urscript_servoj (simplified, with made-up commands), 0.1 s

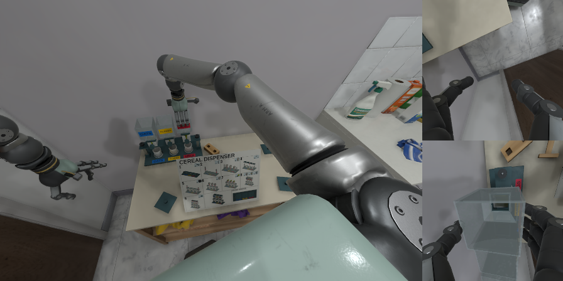R joints 99 4 -117 38 -71 16 -39, 758 -148 312, 22 -5 -98, -95 23 -22, 87, tips 0 -54 145, 23 51 147, 0 51 147, -23 51 147. L joints 107 48 -118 94 -74 10 92, 554 333 277, 0 0 -100, -74 68 0, 60, tips 0 40 145, 23 -103 129, 0 -38 147, -23 -102 129. Torso joints 835. Base. Head -25 48. Camera 129 -31 810, 60 -28 -75, -42 -91 0
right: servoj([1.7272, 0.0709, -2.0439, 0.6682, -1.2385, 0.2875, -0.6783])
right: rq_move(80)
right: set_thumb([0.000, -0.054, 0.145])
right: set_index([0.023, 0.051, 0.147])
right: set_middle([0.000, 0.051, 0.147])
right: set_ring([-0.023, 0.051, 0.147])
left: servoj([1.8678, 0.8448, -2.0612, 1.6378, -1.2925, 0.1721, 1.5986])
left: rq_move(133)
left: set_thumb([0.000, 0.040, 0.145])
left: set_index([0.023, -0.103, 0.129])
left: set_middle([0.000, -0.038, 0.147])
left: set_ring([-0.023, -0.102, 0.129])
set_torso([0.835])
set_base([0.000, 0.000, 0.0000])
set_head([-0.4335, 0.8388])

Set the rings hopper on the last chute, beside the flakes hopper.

right: servoj([1.7123, 0.0755, -2.0450, 0.6605, -1.2237, 0.2945, -0.6915])
right: rq_move(110)
right: set_thumb([0.000, -0.033, 0.145])
right: set_index([0.023, 0.038, 0.147])
right: set_middle([0.000, 0.037, 0.147])
right: set_ring([-0.023, 0.038, 0.147])
left: rq_move(131)
left: set_index([0.023, -0.102, 0.130])
left: set_middle([0.000, -0.039, 0.147])
set_base([0.000, 0.000, -0.0005])
set_head([-0.4306, 0.8388])
